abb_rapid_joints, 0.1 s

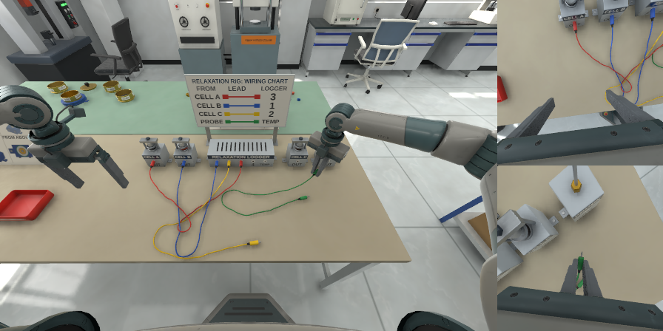R joints 79 46 -92 98 -99 81 -82, 613 -276 900, 0 1 -100, -70 -71 0, 12. L joints -33 117 17 121 101 -63 40, 464 449 1027, 0 0 -100, 0 -100 0, 128. Torso joints 766. Base. Head 0 49. Camera 134 1 1488, 66 0 -75, 0 -100 0
T_ROB_R: MoveAbsJ [79.0,45.9,-92.4,98.3,-98.8,80.7,-82.5], vmax, fine, tool0;
T_ROB_R: g_MoveTo 12.4;
T_ROB_L: MoveAbsJ [-32.9,116.6,17.2,120.8,101.0,-63.2,39.8], vmax, fine, tool0;
T_ROB_L: g_MoveTo 128.0;
Set_torso [766.0];
Set_base [0.0,0.0,0.0];
Set_head [0.0,48.7];

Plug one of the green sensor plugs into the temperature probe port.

T_ROB_R: MoveAbsJ [79.8,49.2,-93.2,94.4,-97.6,80.0,-114.5], vmax, fine, tool0;
T_ROB_R: g_MoveTo 0.4;
Set_base [0.0,0.1,0.0];
